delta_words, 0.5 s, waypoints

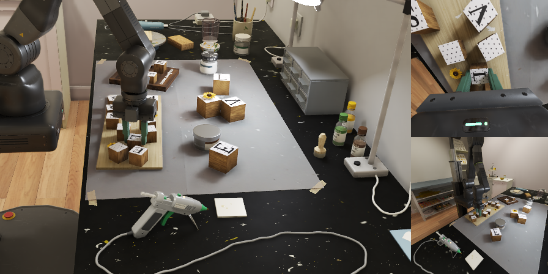R -159 723 1241, 0 100 1, 99 0 -11, 37. Base. Camera 764, 2 49 87, 100 -5 0

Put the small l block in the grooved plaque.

R up 35 close 10 B500500500
